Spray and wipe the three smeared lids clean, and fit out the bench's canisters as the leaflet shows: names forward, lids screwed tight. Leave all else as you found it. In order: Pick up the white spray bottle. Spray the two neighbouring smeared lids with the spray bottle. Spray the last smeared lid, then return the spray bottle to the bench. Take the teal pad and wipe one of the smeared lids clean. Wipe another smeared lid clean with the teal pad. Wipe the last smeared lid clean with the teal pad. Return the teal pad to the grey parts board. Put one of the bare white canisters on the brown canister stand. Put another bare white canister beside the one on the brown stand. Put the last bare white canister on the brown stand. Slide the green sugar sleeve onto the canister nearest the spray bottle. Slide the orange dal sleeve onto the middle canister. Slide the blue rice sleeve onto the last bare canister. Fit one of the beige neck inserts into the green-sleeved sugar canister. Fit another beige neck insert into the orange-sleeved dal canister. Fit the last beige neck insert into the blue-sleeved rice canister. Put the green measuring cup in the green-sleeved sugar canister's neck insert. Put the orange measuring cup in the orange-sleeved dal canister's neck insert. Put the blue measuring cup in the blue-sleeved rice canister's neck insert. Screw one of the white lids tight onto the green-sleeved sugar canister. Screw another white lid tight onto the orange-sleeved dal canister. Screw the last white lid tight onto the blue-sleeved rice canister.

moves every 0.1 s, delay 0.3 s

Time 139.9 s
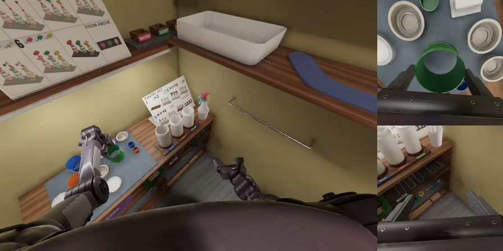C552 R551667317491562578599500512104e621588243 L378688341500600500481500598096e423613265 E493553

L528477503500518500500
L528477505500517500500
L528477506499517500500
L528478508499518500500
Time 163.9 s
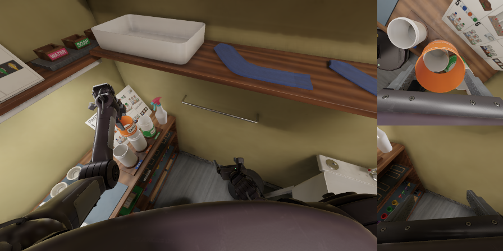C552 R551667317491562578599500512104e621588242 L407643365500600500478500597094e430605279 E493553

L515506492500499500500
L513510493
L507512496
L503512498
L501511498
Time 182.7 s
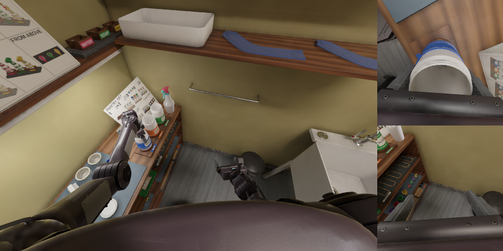C552 R551667317491562578599500512104e621588242 L421686364500600500432500573095e439606279 E493553

hold
hold
L500499498500500500512
hold
hold
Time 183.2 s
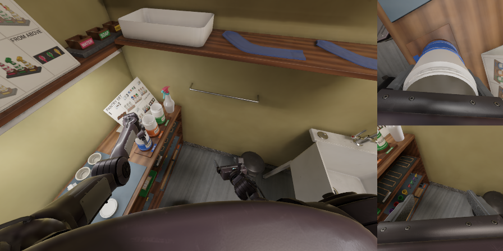C552 R551667317491562578599500512104e621588243 L421690365500600500432500573095e439604281 E493553

hold
hold
hold
L499491498
L499476498
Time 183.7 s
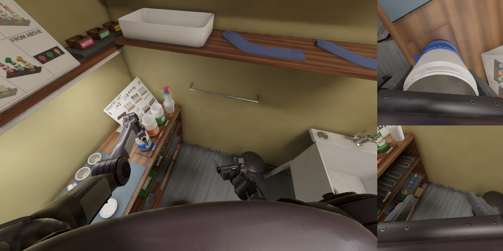C552 R551667317491562578599500512104e621588243 L421690365500600500432500573107e439604281 E493553

L499464498e498509490
L500458498e496507491
L497457497
L495458495
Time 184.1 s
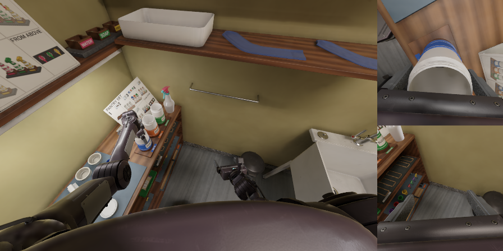C553 R551667317491562578599500512104e621588242 L421683365500600500432500573107e439606279 E493553

L487469488500502500497
L475484478500503500500
L466498469499504499500
L462506465499504499500
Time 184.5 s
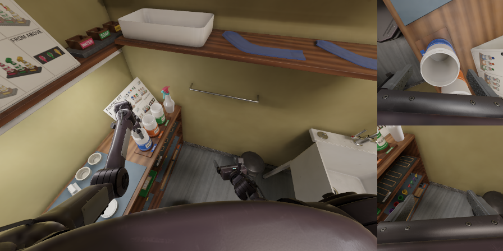C552 R551667317491562578599500512104e621588243 L419665363499600501432499574107e437610275 E493553

L461511463500504500500
L462514463500504501500
L464515463500505500500
L464515463500505500500
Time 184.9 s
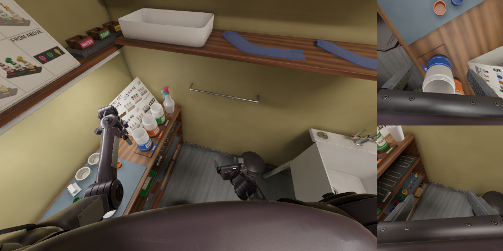C552 R551667317491562578599500512104e621588243 L405665350500600500437500578107e433615266 E493553

L464516463500504500497
L464516462500504500500
L465517461500504500500
L466517462500504500500
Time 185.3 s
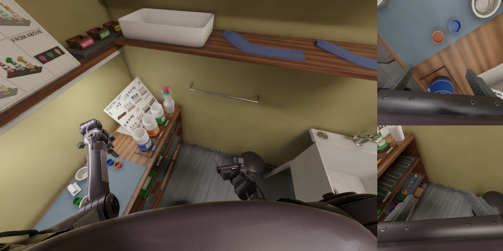C552 R551667317491562578599500512104e621588243 L389671334500600500443500582101e431619255 E493553

L467517462500504501500
L467517461499505501500
L467516461499505500497
L467517461500504500500
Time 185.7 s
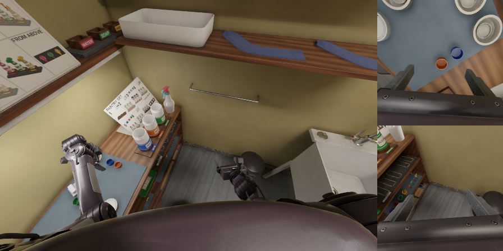C552 R551667317491562578599500512104e621588243 L373679318501600501448500585101e431622249 E493553

L470515464500503500500
L475512469500503500497
L484508479
L493503491500501501500
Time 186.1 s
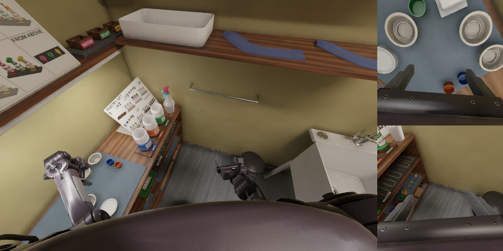C552 R551667317491562578599500512104e621588243 L359687301500600500454500589101e428622244 E493553

hold
hold
L501499499
hold
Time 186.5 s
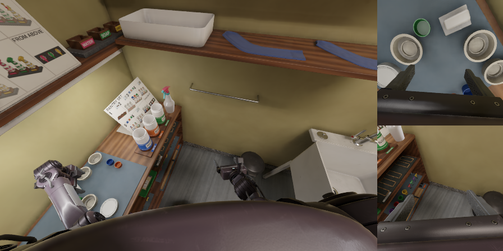C552 R551667318491562578599500512104e621588243 L353690295500600500456500590098e426622243 E493553

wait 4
L501499500
hold
hold
hold
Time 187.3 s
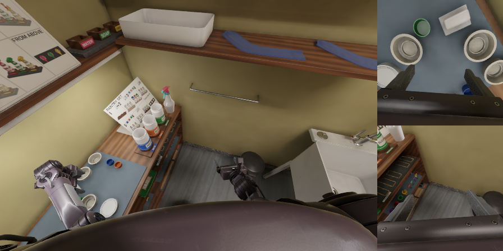C552 R551667317491562578599500512104e621588243 L353690295500600500456500590098e426622242 E493553

B503501498
B511502491
B523504481
B535505471
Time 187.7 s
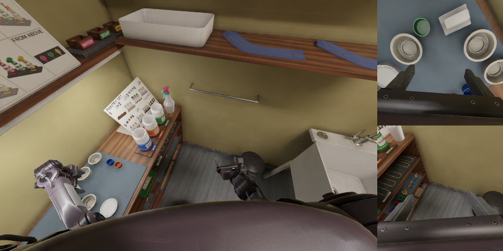C552 R551667318491562578599500512104e621588243 L353690295500600500456500590098e426622242 E493553

B543506465
B546507463
B546507463
B542506466
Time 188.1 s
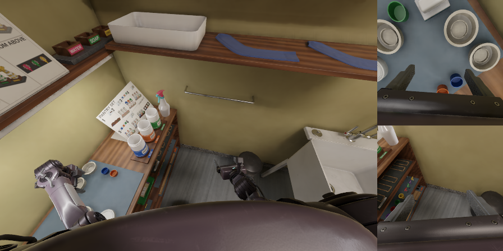C552 R551667319491562578599500512104e621588245 L353690296500600500456500590098e426622241 E493553

B535505471
B524504480
B512502490
hold
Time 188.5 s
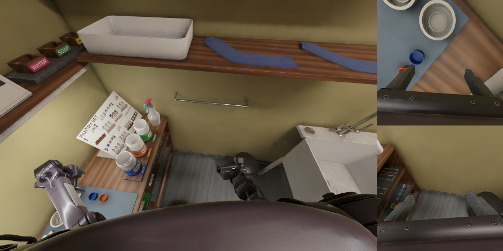C553 R551667317491562578599500512104e622588241 L353690294500600500456500590098e427622238 E493553

hold
hold
hold
hold
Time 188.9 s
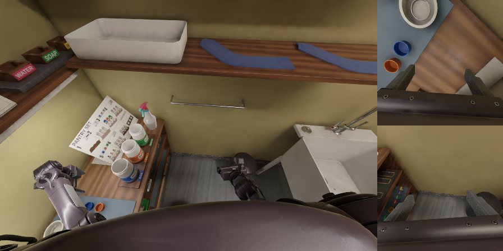C553 R551667316491562578599500512104e622588242 L353690294500600500456500590098e426622241 E493553

hold
hold
hold
hold
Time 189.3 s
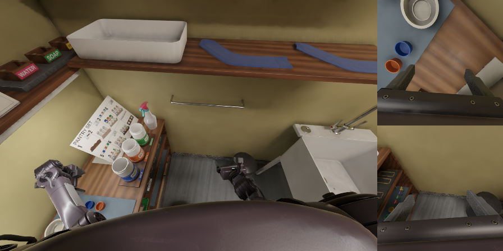C552 R551667318491562578599500512104e621588243 L353690295500600500456500590098e426622243 E493553

L499499497
L492502489500501500500
L484507480500502500500
L478511471500503500500
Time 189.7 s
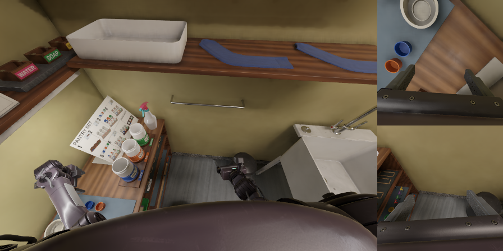C552 R551667317491562578599500512104e621588243 L353690295500600500456500590098e426622243 E493553

L474513465500504500500
L472513463500504500500
L473512464500503500500
L478510469501503500500
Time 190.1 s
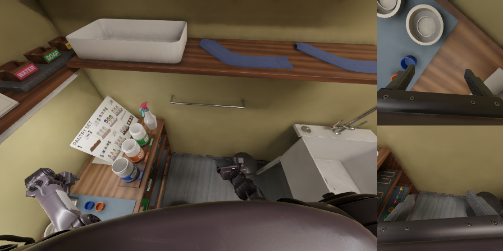C552 R551667317491562578599500512104e621588243 L345694285500600500460500591098e423621241 E493553

L484507477
L492503487500501501500
hold
hold
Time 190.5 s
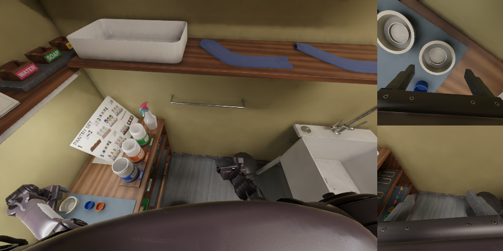C552 R551667318491562578599500512104e622588243 L334699271501600501464500593098e415619239 E493553

hold
L501508499
L500517499
L500518499
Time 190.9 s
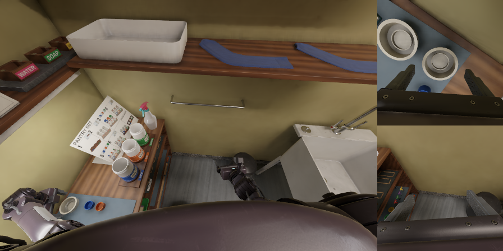C552 R551667318491562578599500512104e621588243 L333699269500600500465500594098e413618238 E493553

L500515500500500500500
L501509500
hold
hold
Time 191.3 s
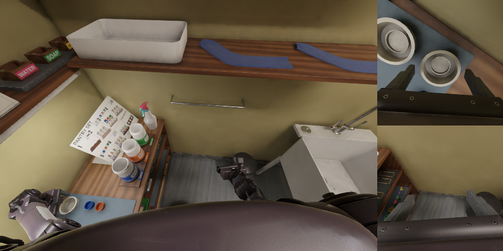C552 R551667318491562578599500512104e621588243 L333706269500600500465500594098e411617239 E493553

L502499499500500500484
hold
L501499499
hold
